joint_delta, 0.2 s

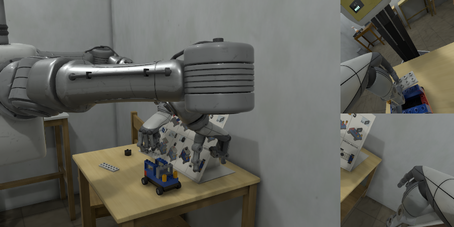R joints 66 85 -69 128 -125 63 -101, 522 -288 195, 2 9 -100, 99 -14 0, 56, tips 11 2 134, 16 100 136, 7 47 80, -11 43 71. L joints 84 32 -83 93 126 -83 -99, 514 16 137, -1 0 -100, 98 17 -1, 5, tips 17 -36 122, 19 -66 123, 7 -48 68, -11 -47 60. Torso joints 712. Base. Camera -83 -928 566, 57 78 -25, 81 -59 0

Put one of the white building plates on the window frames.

R499499500501498501502499t500500500m500500500r500500500 L496451484440480471430495t500491497i502509496m500500500r500500500 T501 B500500500
